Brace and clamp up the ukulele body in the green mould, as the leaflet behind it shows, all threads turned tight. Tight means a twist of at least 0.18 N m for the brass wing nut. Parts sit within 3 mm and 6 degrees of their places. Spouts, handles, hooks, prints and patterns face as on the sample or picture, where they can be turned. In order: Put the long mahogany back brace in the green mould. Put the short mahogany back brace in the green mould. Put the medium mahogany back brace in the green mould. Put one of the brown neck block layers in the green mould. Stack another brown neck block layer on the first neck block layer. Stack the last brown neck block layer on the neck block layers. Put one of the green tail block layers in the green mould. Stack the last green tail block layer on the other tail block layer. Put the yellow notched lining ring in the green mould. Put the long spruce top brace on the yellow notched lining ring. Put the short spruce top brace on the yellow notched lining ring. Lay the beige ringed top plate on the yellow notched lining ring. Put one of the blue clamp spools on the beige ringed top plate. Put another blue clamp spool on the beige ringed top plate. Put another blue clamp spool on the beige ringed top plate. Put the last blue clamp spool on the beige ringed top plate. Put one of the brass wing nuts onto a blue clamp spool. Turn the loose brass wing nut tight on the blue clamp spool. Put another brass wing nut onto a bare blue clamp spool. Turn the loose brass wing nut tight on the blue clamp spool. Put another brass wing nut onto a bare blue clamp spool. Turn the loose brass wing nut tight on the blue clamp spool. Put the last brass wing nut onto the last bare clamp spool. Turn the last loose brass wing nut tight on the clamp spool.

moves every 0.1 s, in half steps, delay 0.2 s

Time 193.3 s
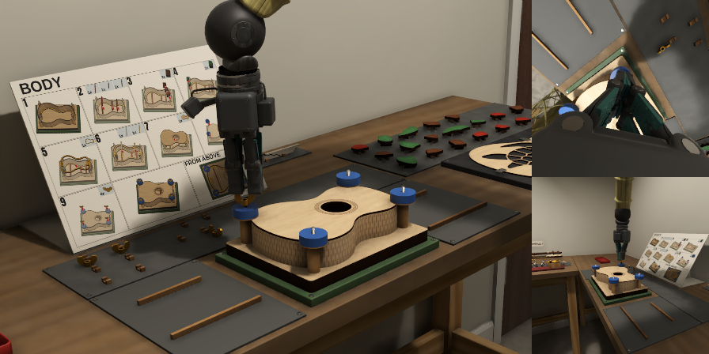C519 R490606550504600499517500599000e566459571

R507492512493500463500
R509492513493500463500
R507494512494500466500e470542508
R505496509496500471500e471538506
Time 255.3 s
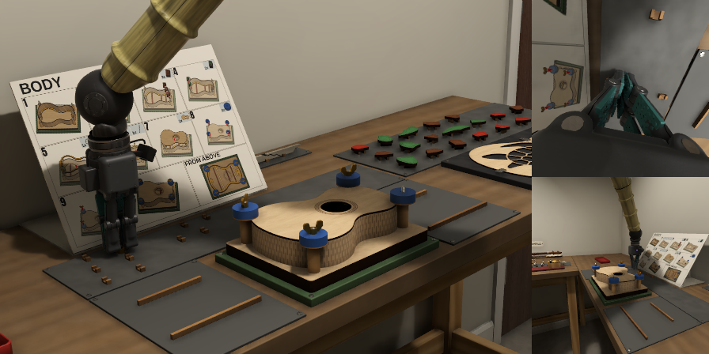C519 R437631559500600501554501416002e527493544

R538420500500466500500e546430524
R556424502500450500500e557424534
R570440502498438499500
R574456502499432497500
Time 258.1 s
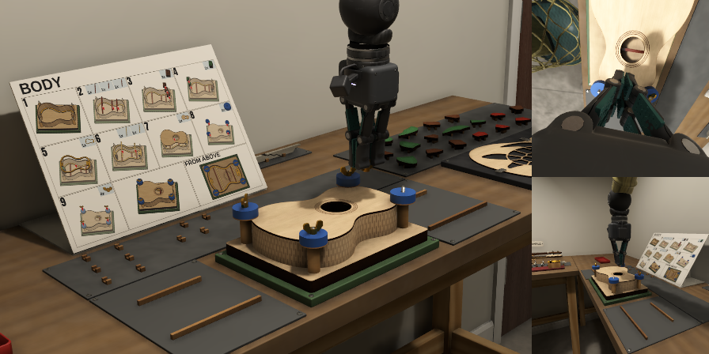C519 R538601561499600501439499580002e617464607

R531518499501470498500e518516513
R512514499501486498500
R503504499
hold
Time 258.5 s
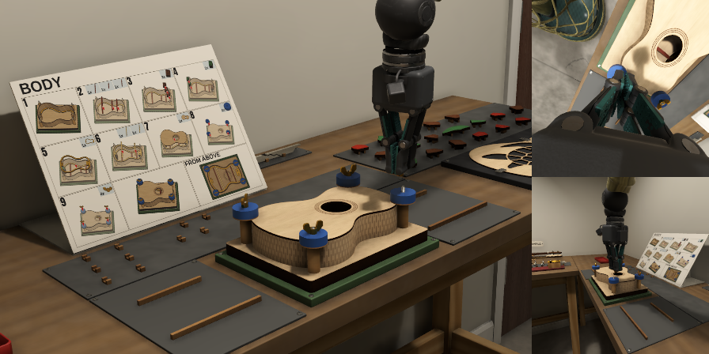C519 R550604561500600501415499552002e627468612

hold
hold
hold
hold
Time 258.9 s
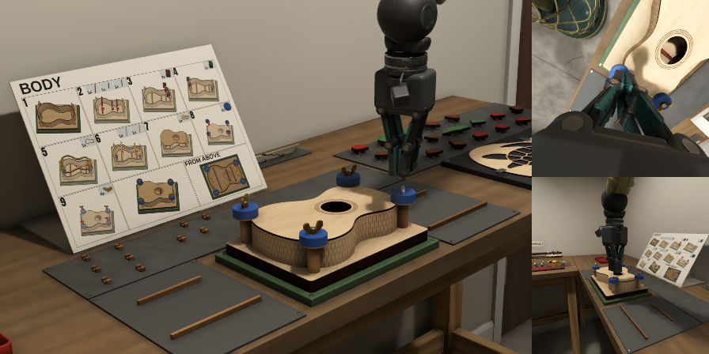C519 R551604561500600501414499551002e627468612

hold
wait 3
R500502496498500499500
R501502494
R501504494498500499500
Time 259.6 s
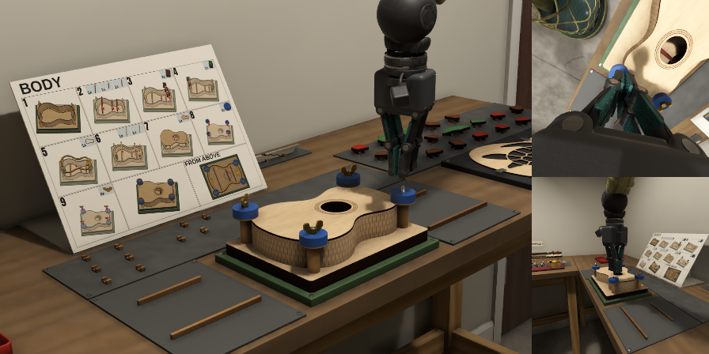C519 R551604561500600501414499551002e627468612

R501502494
R500502496498500499500
R499500497
hold
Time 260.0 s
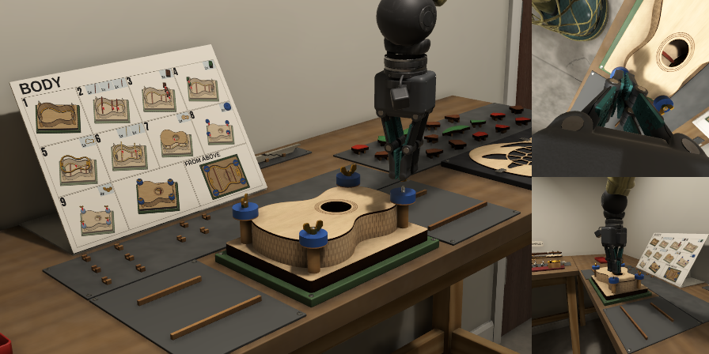C519 R551605560501600500414501551002e626469612

hold
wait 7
R500502500
R500504500
R500508500
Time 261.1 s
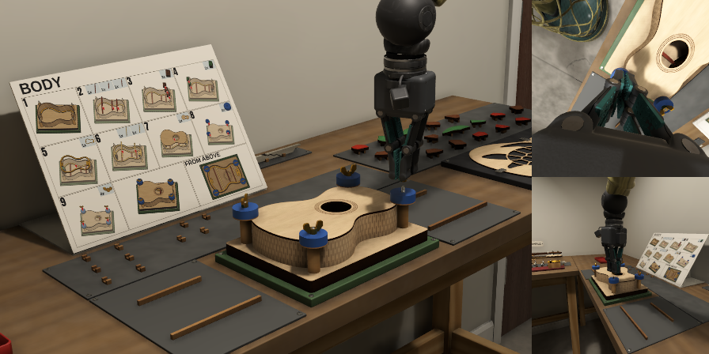C519 R551605560501600499414501551002e626469612

R500510500
R498510499
R499508497
R501508498
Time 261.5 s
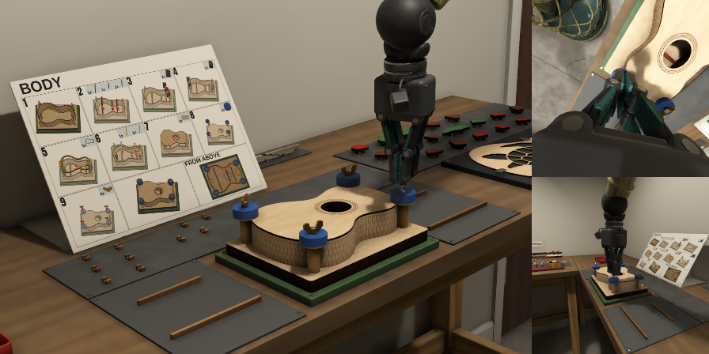C519 R551607560501600499414501551002e625470613

R501510498
R500508500
R500500500
hold
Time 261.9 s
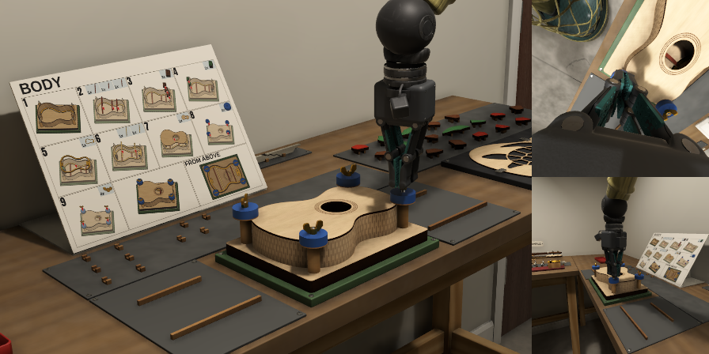C519 R551609560501600499414501551002e623470613

hold
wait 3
R500500500500506500500
R500500500500544500500
R500500500500584500500e489478481
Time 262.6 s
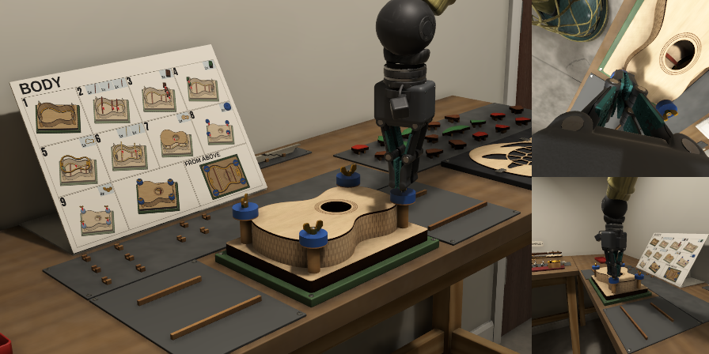C519 R551609560501600499414501551002e623470613

R501500498500604500500
R499500497500606500500e482470474
R499500497500606500500e480470473
R499500497500606500500
